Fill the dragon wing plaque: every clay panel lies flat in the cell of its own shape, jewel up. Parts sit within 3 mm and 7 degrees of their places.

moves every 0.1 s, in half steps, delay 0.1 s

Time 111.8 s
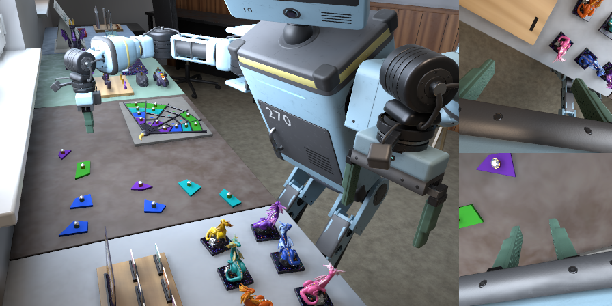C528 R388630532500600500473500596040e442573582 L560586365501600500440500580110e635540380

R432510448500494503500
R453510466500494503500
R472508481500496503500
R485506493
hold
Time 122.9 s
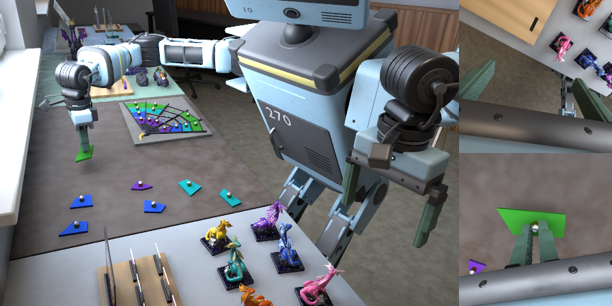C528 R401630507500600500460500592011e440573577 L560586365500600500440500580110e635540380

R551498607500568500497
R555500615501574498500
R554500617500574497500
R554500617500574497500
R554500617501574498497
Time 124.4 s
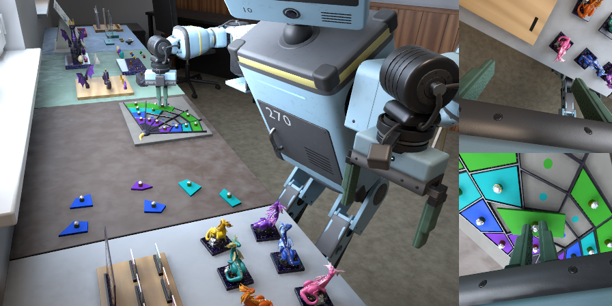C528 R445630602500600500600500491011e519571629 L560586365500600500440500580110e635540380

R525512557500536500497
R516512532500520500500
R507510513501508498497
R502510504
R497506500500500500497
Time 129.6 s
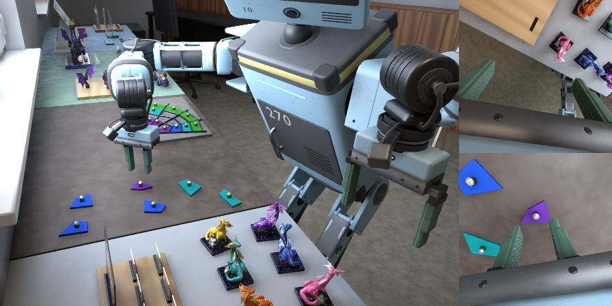C528 R444633476500600500405500532040e434575552 L560586365501600500440500580110e635540380

hold
R500504500
R499520502
R499538502
R500540503
R502534501
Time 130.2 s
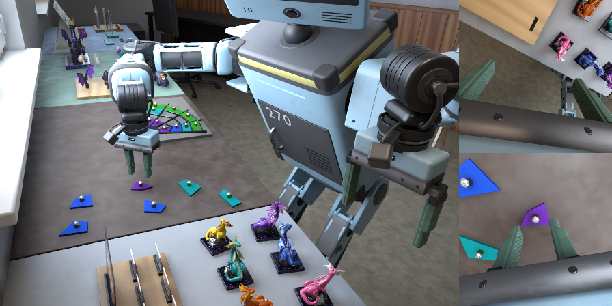C528 R444638477500600500405500533040e434578552 L560586365500600500440500580110e635540380

R500522500
R500512500500500500468
R500504500
R500502500
R500502500
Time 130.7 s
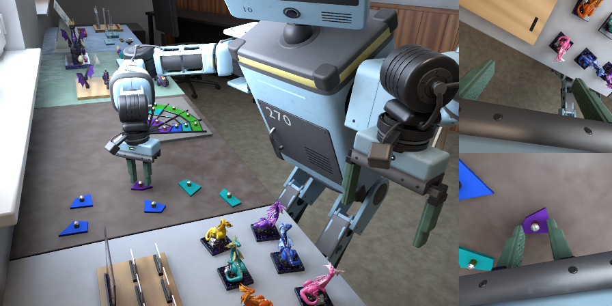C528 R444642477500600500405500533019e434579552 L560586365500600500440500580110e635540380

hold
hold
R500500500500500500496
R500500500500500500504
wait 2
R500478500e498482499
R500454503
R500446513500508500500
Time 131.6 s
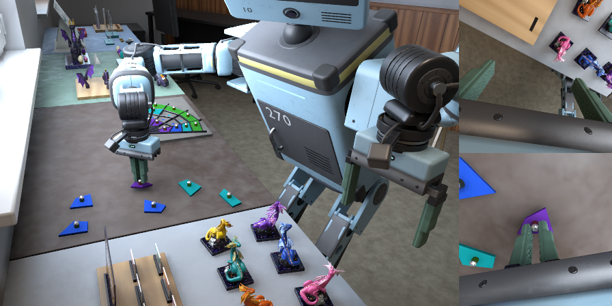C528 R444637477500600500405500533011e434576553 L560586365501600500440500580110e635540380

R501452526500518500500
R501466551500532500500
R502482577500546500500
R502492602501562498500
R503498621501572498500
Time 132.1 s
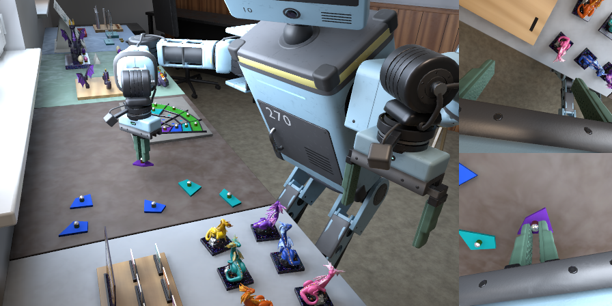C528 R444630494500600500424500565011e438573571 L560586365500600500440500580110e635540380

R504502626501576498500
R504502626501578498500
R502500625503578500500
R504498626503578500500
R504500626500578500500
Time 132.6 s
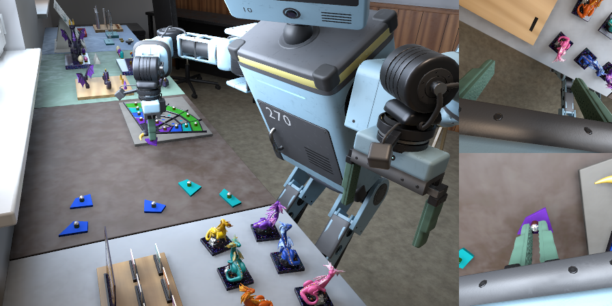C528 R445630529500600500488500599011e458572605 L560586365500600500440500580110e635540380

R503502628500578500500e621492595
R501502627501578498500e625498580
R500502621501576498500e621498562
R501506607500566500500e607494544
R502510590503554500500e584496529
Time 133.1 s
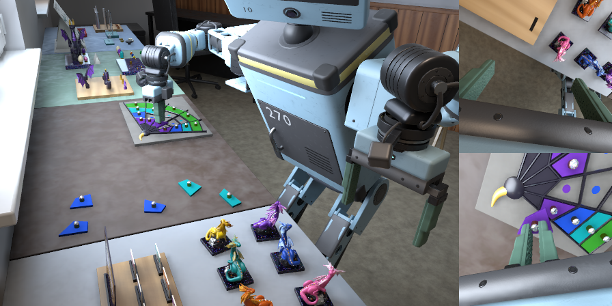C528 R446631563500600499556501583011e491571625 L560586365500600500440500580110e635540380

R501510561503538500500
R499510537500522500500
R498510516500510500500
R499512504
hold
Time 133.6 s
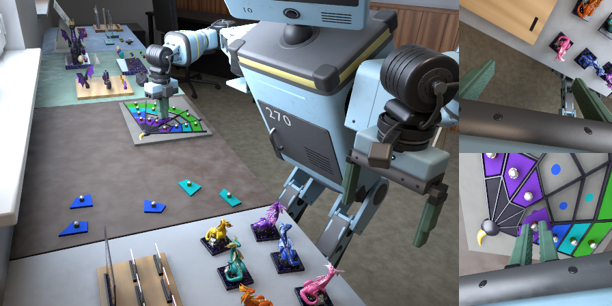C528 R446634572500600500571500570011e499570627 L560586365500600500440500580110e635540380

hold
hold
R500510503
R499520504
R500522503
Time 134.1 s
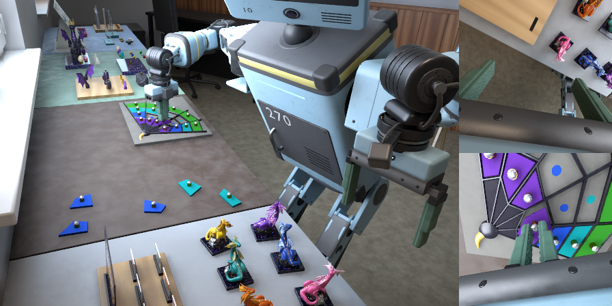C528 R446636573500600500571500570011e499570627 L560586365500600500440500580110e635540380

R500520500
R500514500
R500508500
R500504500
R500502500
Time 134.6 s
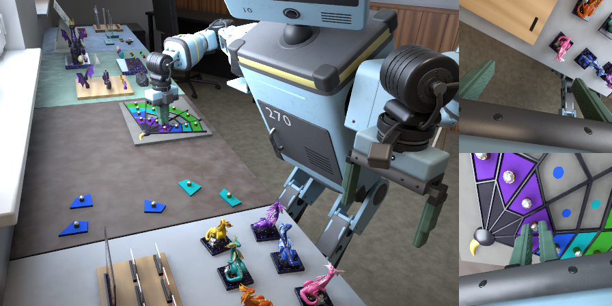C528 R446639573500600500571500570011e499570627 L560586365500600500440500580110e635540380

hold
hold
R500500500500500500511
hold
hold
hold
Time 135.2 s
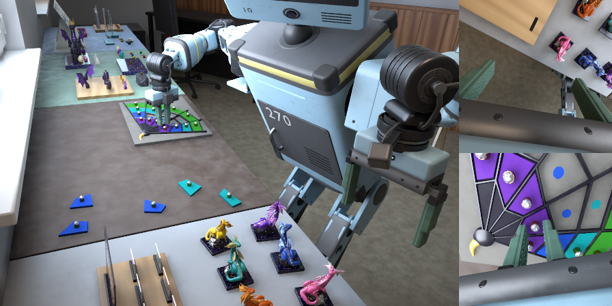C528 R446639573500600500571500570022e498570627 L560586365500600500440500580110e635540380

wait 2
R500476500e506504502
R500454497500498500500e508504503
R501456486500490500500e497504500
R502468471500480500518
R504480445500462500500
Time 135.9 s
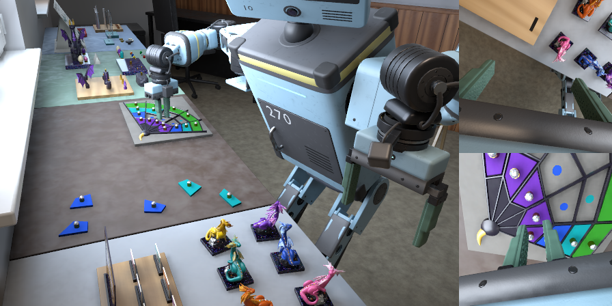C528 R446632571500600500567500574022e498571627 L560586365501600500440500580110e635540380

R505492418500444500500
R511500393500426500500
R518500375500412500500
R526500371500408500500
R531500370500406500500
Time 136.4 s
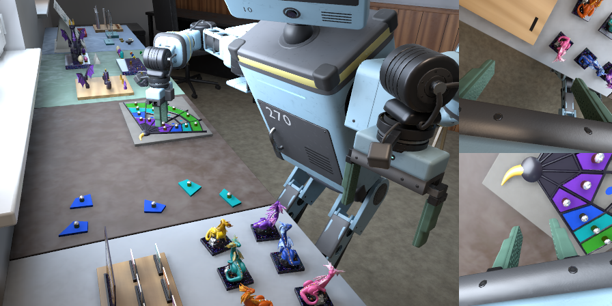C528 R449630544500600501508499600040e469571614 L560586365501600500440500580110e635540380

R536500371497406500500
R541500370497406500500e389508375
R547500372498406499500e400502361
R551500378500406500500e417500348
R558502381500408500500e435504345
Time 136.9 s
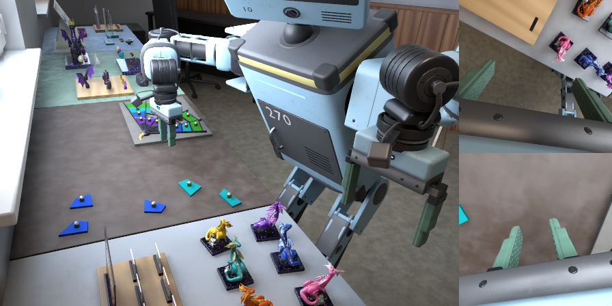C528 R460630508500600500426500568040e440573578 L560586365501600500440500580110e635540380

R560502385497410500500e457506346
R557506400498420499500e474508367
R549510419498436499500e489506389
R536512447498456499500
R522512469498474499500
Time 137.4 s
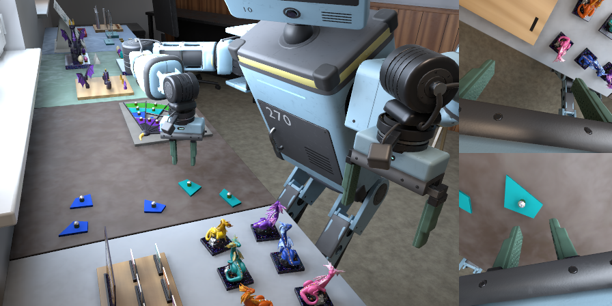C528 R475631480500600500400500500040e434575544 L560586365501600500440500580110e635540380

R510508487498488499500
hold
R500500500499500502500
hold
hold
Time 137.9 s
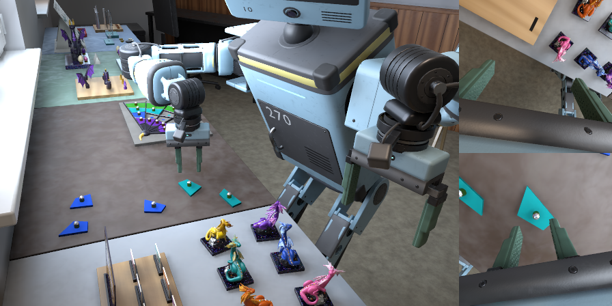C528 R477633478500600500400500492040e434575541 L560586365501600500440500580110e635540380

R497520500
R497538500
R497540500
R500534500
R500522500
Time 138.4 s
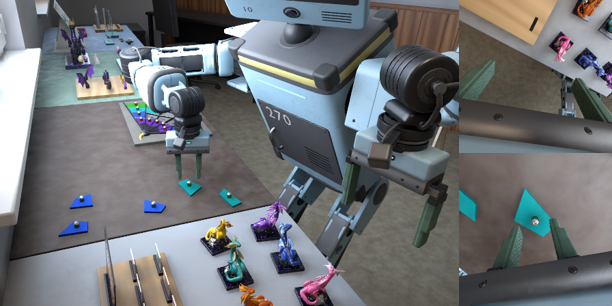C528 R476640478500600500400500492040e434580542 L560586365500600500440500580110e635540380

R500510500500500500468
R500506500
hold
hold
hold
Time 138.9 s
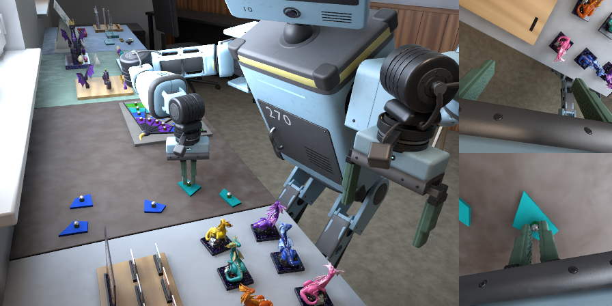C528 R476643478500600500400500492011e434581542 L560586365500600500440500580110e635540380

R500478500
R499454502500500500496
R491446511500508500504
R485450523500518500500
R470464545500534500500e501476561
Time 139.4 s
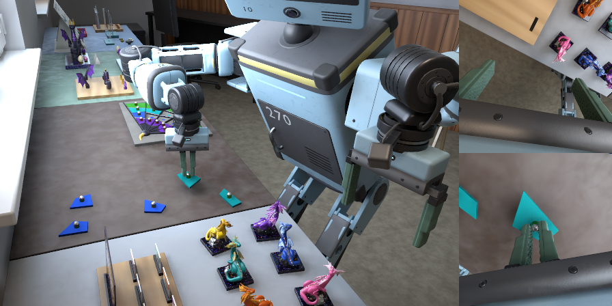C528 R475633479500600499400500496011e434576546 L560586365500600500440500580110e635540380

R455482569501550498500e507482596
R445494591501564498500e519492630
R440500608500576500500e537496649
R443500617502580501500e555494653
R446500620503580500500
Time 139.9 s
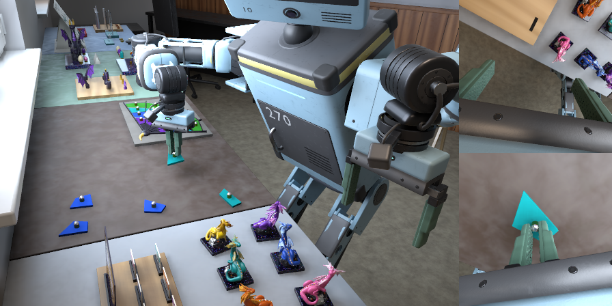C528 R463630500500600499411501545011e438573573 L560586365500600500440500580110e635540380

R451500624503582500500
R457500626502582501500
R461500626500582500500
R466500630500582500500
R472500629502582501500e623496579
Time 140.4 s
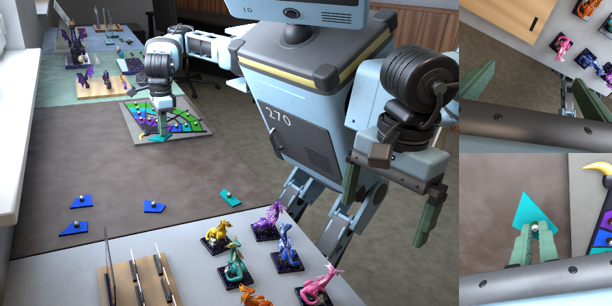C528 R449630538500600499476501597011e472571616 L560586365500600500440500580110e635540380

R478500631503582500500e623498564
R484500633501582498500e622496551
R492502632500580500500e617496534
R496502630502580501500e606498523
R502502630503578500500e595500515
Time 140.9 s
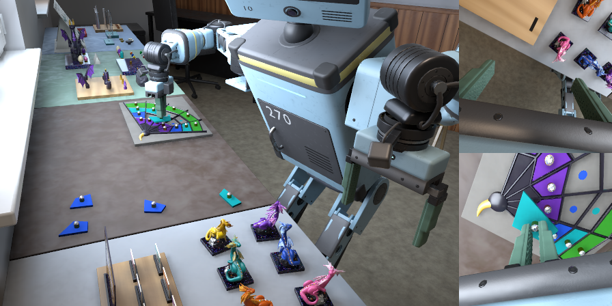C528 R445630575500600499552500585011e504571628 L560587365501600500440500580110e635540380

R504504614501568498500e572496508
R507510593501556498500e558498504
R504510564502540501500e537500501
R504512538502524501500
R501510516500510500500
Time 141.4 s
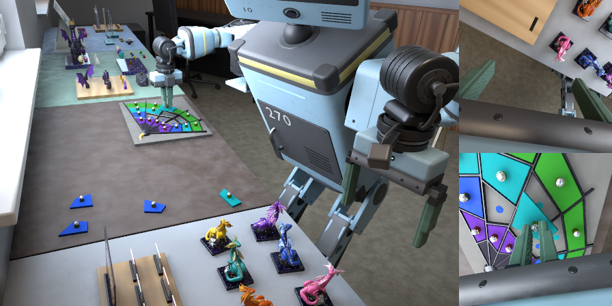C528 R447632600500600500588500547011e518570629 L560586365500600500440500580110e635540380

R499510504
R498506499
hold
R501500498
hold
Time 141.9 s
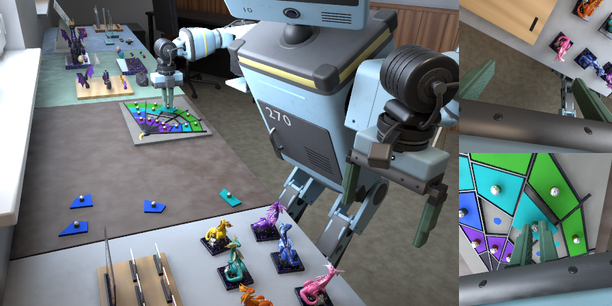C528 R447634602500600500590500545011e518570629 L560586365500600500440500580110e635540380

R500502500
R502510504
R504518505
R503522502500502500500
R502520501
R500514500
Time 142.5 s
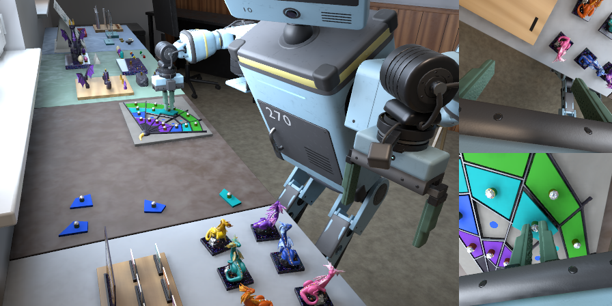C528 R447638602500600499590500544011e518571629 L560586365500600500440500580110e635540380

R500508500
R500506500
R500506500500500500500
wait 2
R500500500
hold
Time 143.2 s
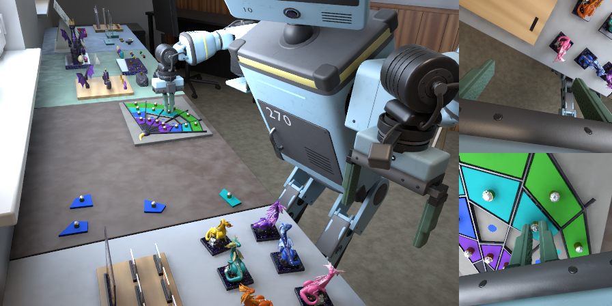C528 R447639602500600500590500544011e518570629 L560586365501600500440500580110e635540380

hold
hold
R500500500500500500511
hold
hold
hold
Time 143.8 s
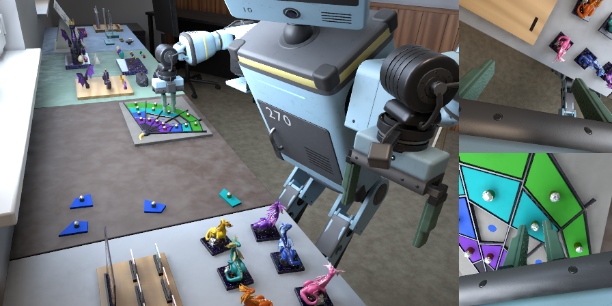C528 R447639602500600500590500544022e518570629 L560586365500600500440500580110e635540380

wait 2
R500480500
R501460498
R499460489500498500500
R496472472500494500518
R491484446500488500500e466504499
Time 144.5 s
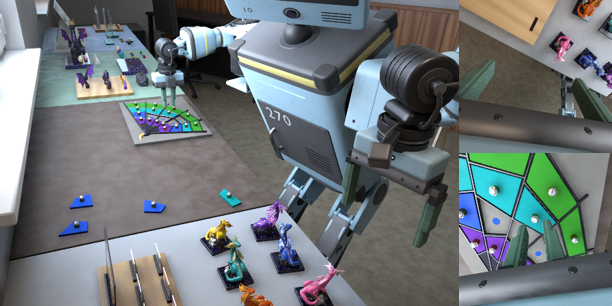C528 R447632600500600500589500545023e518568629 L560586365500600500440500580110e635540380

R488494420500484500500e448508498
R489500393500480500500e426506494
R492500376500478500500e409508488
R497500369500476500500
R504500367500474500500
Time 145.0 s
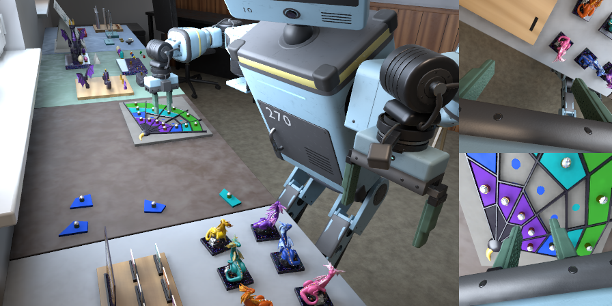C528 R444630573500600500580500560040e496570626 L560586365501600500440500580110e635540380

R512500366498474499500
R518500368498474499500
R527500369500474500500
R534500373500476500500
R543500374498476499500
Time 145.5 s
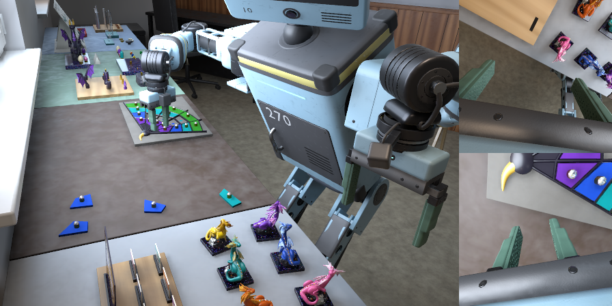C528 R449630537500600501563500578040e462572609 L560586365501600500440500580110e635540380

R551500378498474499500e394508381
R559500384500474500500e405504367
R566498384500474500500e417504356
R575500389498474499500e434504346
R579500394498474499500
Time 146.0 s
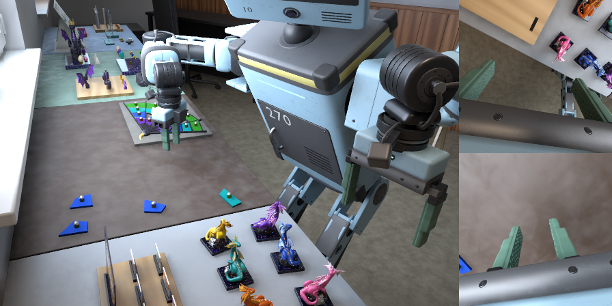C528 R465630503500600501542500591040e438574571 L560586365501600500440500580110e635540380

R585500399500474500500
R593500402500476500500
R598502409500476500500e505502335
R597504416498474499500
R589506430498478499500
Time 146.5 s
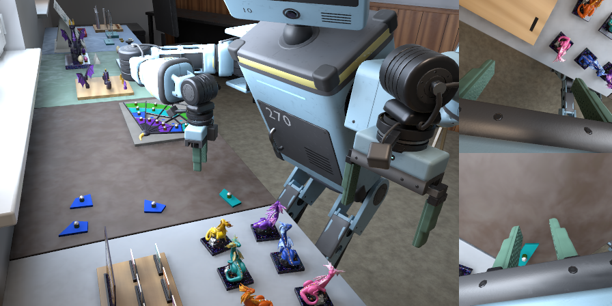C528 R490631476500600501520499598040e436575526 L560586365501600500440500580110e635540380

R575510444498482499500
R551512463498488499500
R531510479500492500500
R514506491
hold
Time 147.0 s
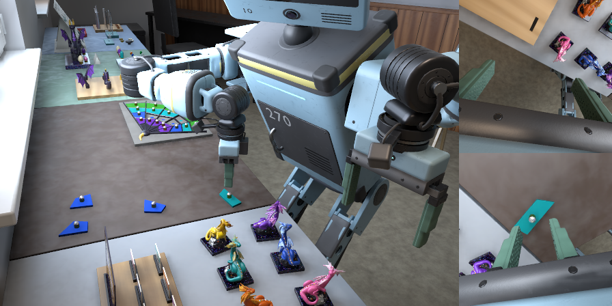C528 R505633464500600501507499600040e443578508 L560586365501600500440500580110e635540380

hold
hold
R498520499
R498538496
R498540496
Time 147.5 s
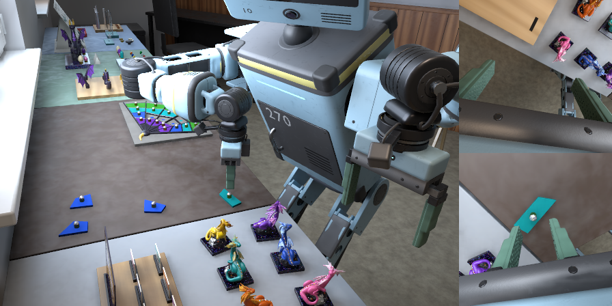C528 R505636464500600501507499600040e443581508 L560586365500600500440500580110e635540380

R498532499
R500520500
R500510500497500500468
R500506500
R500504500500500500500
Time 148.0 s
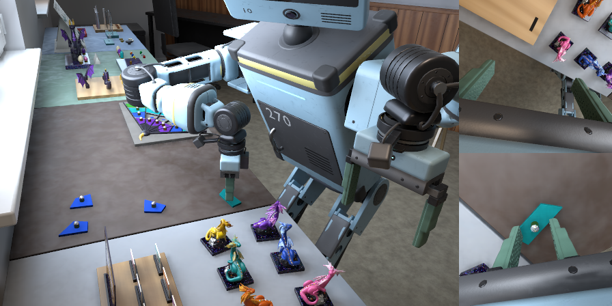C528 R505643464500600500507500600032e443584509 L560586365500600500440500580110e635540380

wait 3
R500500500500500500496
R500500500500500500504
hold
hold
R500476500
R499454502
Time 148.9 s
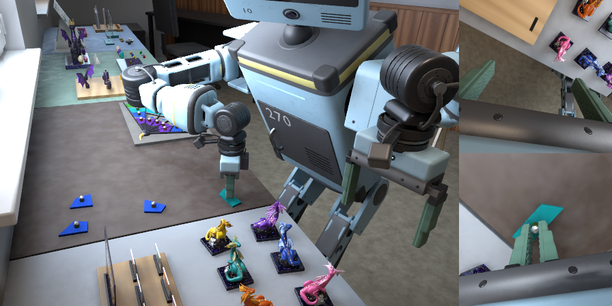C528 R505641464500600500507500600011e443583509 L560586365501600500440500580110e635540380

R488446506e491460511
R475450513
R451466528
R429486544
R408494561
